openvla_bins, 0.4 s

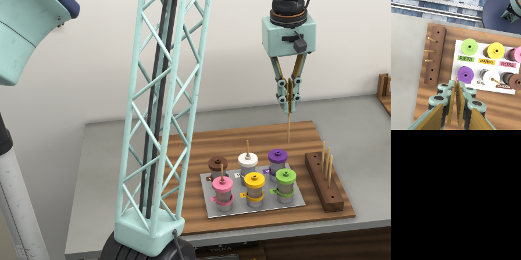R 248 -70 1440, 9 83 55, -99 14 -4, 4. Base. Camera 1047, -7 -82 -57

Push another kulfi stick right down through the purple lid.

113 135 131 128 128 128 0 128 128 128
